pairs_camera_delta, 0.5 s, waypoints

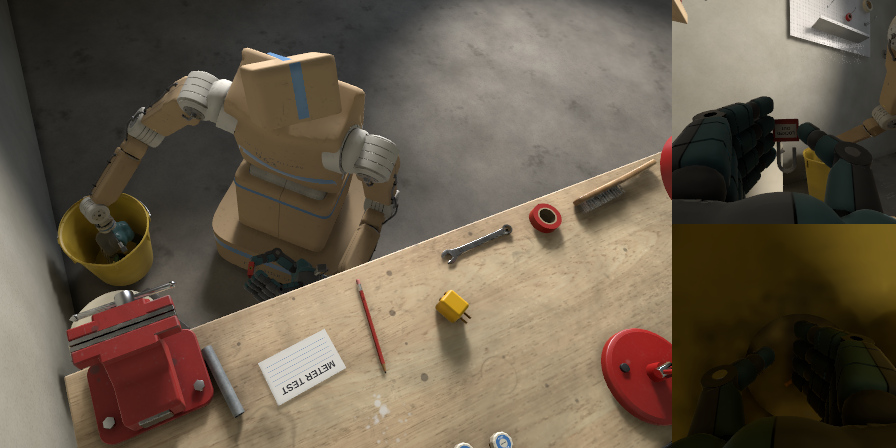R -754 125 1747, 13 64 76, -76 55 -34, 25, tips 0 -27 180, 43 24 183, 14 24 183, -14 24 183, -43 24 183. L -214 134 1308, -87 -23 -44, -3 -87 50, 32, tips 0 34 180, 43 -25 183, 14 -25 183, -14 -25 183, -43 -25 183. Camera 1707, 13 -50 -86

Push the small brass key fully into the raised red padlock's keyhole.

R: position x=+6 y=+1 z=-2 rotation rx=-2.9 ry=+6.7 rz=-1.7 grip=+1 thumb thumb_x=+0 thumb_y=+0 thumb_z=+0 index index_x=+0 index_y=+1 index_z=+0 middle middle_x=+0 middle_y=+1 middle_z=+0 ring ring_x=+0 ring_y=+1 ring_z=+0 little little_x=+0 little_y=+4 little_z=+1 | L: position x=+0 y=+0 z=+0 rotation rx=+0.0 ry=-0.1 rz=+0.0 grip=-15 thumb thumb_x=+0 thumb_y=-24 thumb_z=-7 index index_x=+0 index_y=+11 index_z=-3 middle middle_x=+0 middle_y=+13 middle_z=-5 ring ring_x=+0 ring_y=+14 ring_z=-5 little little_x=+0 little_y=+11 little_z=-3
